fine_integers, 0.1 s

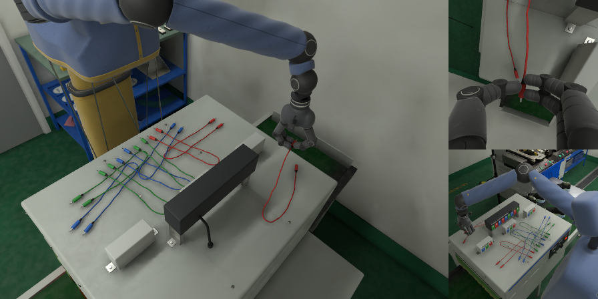R 918 140 130, 14 3 -99, -96 -22 -14, 3, tips 0 -15 159, 15 10 160, -15 12 160. Base. Camera 1172 -600 887, -40 54 -74, 73 67 9
91750,14046,13048,-23701,18823,-1304,313,0,-1467,15853,1517,1018,15985,-1517,1173,16022,0,0,0

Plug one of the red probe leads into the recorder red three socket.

90147,11860,17613,-21609,21570,-1311,0,0,-868,15549,1517,617,15784,-1517,690,15822,19,19,3
